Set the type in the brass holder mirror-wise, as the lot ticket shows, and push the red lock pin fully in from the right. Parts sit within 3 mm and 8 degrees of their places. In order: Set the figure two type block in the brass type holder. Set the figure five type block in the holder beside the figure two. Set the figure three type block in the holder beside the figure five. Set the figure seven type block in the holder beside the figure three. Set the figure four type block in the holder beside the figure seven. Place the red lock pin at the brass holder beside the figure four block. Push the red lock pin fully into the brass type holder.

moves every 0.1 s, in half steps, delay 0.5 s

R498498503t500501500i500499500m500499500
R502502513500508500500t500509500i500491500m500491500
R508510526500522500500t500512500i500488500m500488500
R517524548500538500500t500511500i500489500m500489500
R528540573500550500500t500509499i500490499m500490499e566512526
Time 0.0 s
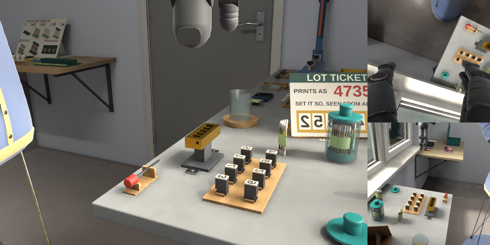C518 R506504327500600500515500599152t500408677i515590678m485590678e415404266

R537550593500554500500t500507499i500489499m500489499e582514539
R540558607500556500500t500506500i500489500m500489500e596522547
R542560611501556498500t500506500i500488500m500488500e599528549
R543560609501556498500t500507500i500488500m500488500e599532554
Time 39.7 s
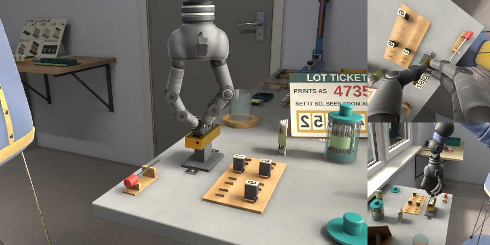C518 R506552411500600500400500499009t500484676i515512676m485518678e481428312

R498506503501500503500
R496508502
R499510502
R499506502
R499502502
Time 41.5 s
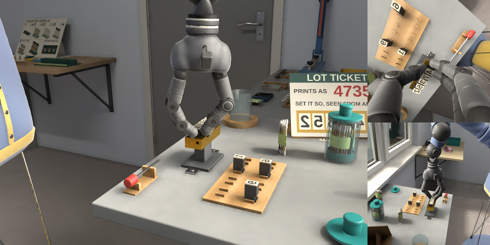C518 R506557412495600501400495497011t500482676i515511676m485520678e483431313

R498492503t500498501i500505502
R498484503i500504501
R499470502
R494460499i500501500
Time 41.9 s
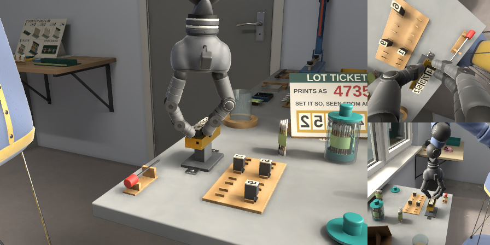C518 R506557412495600501400495497020t500478676i515517676m485524678e483432313

R473460483t500503499i500497500m500498500
R449470464499502497500t500502500i500499500
R428484446499504497500t500504499i500499500e460486435
R415500436499504497500t500501500
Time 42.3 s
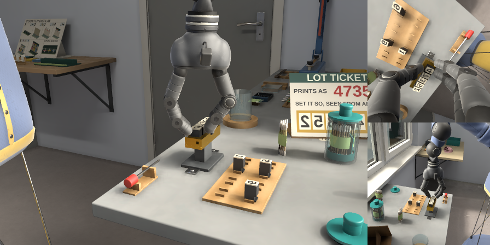C518 R506555412495600501400495497025t500476677i515522678m485523678e482431313

R412510434498504499500
R415522436498504499500t500499500
R429546447498504499500e485526448
R448566463498502499500e504536470
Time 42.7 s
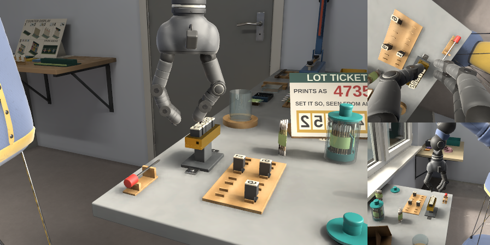C518 R496548404497600501400497499021t500478676i515521678m485522678e475426303

R469564481498502499500e517540487
R486552492e520538494
R496532500
R497516501
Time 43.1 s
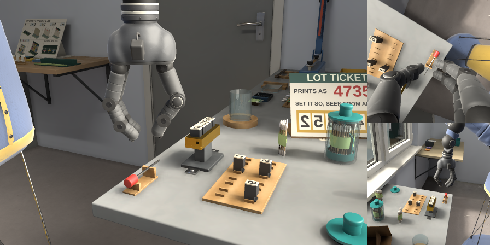C518 R481552392499600501400499501021t500478676i515521678m485521678e469427292

R499506502
R499500502
hold
hold
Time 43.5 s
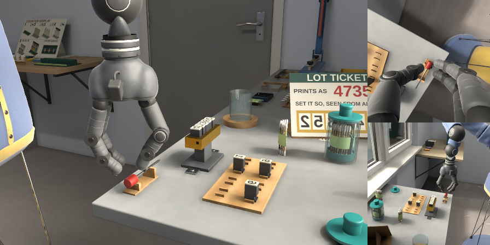C518 R475565388500600500400500503021t500478676i515521678m485521678e472434289

R496512495
R493526489
R494528491
R498522499
R498512503
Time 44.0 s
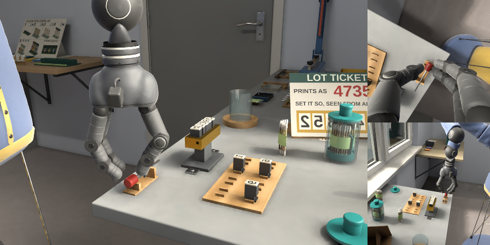C518 R475566387500600500400500503021t500478676i515521678m485521678e473436289

hold
hold
Rt500503500i500497500m500496500
Rt500504500i500496500m500495500
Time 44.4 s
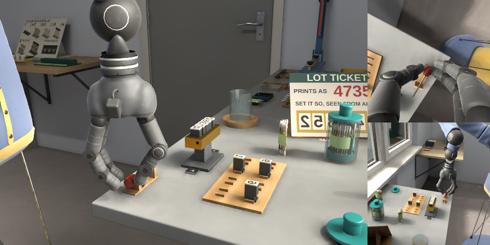C518 R474571386500600500400500503021t500478676i515521678m485521678e475440288

Rt500504500m500495500
Rt500504500i500496500m500495500
R499498502t500504500i500496500m500495500
Rt500499500i500496500m500500499
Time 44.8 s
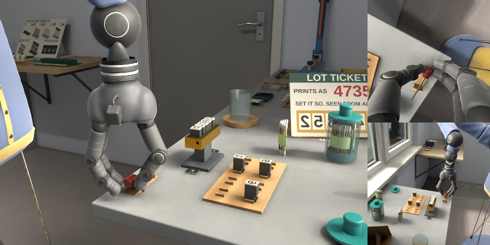C518 R474573386500600500400500503021t500478676i515521678m485521678e475441288

Ri500496500m500500499
Ri500496500
Ri500496500
Ri500496500
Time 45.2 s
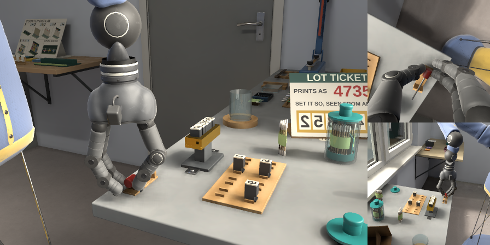C518 R474573386500600500400500503013t500482676i515517678m485517678e475441288

Ri500496500
Rt500506498i500497499m500496499
Rt500516494i500490495m500488496
Rt500525488i500484491m500481492
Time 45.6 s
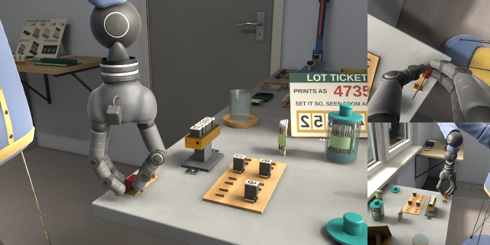C518 R475573386500600500400500503012t500481677i515512678m485517678e475441288

R499494502t500524488i500484491m500478490
R499480502m500475489
R502462501t500520490i500492496e479474489
R523444493502498501500e463468472
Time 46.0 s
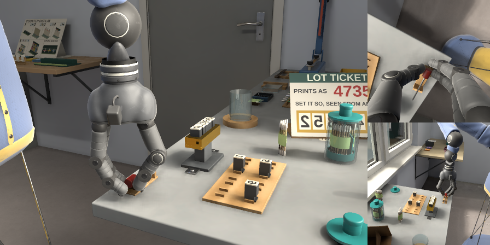C518 R474573386500600500400500503007t500482676i515508677m485516678e475441288

R547438484503496502500e456478457
R564460476506494506500e464502455
R570486475506494506500e481518462
R557500488504494505500e496520479
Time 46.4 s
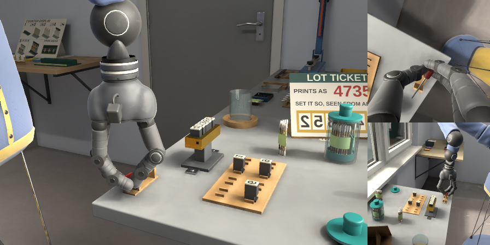C518 R475571386500600500400500503000t500487674i515498672m485517678e474440288

R534502502502496504500e504514493
R514502508
R503500507
R500500504499500497500
